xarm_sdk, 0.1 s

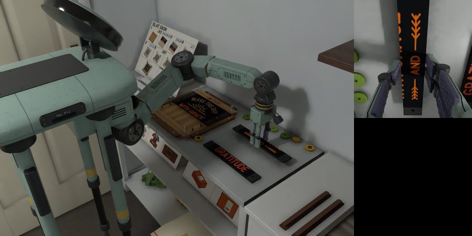R 658 -283 44, 0 0 -100, -100 3 0, 44. Base. Camera -186 -972 848, 46 70 -55, 81 -58 -5
arm.set_servo_cartesian([657.5, -283.0, 44.4, -179.8, -0.1, -91.5])
arm.set_gripper_position(312)
base.move(0.0, 0.0, 0.0)

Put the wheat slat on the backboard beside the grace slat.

arm.set_servo_cartesian([646.1, -238.9, 65.2, -179.9, -0.1, -91.5])
arm.set_gripper_position(272)
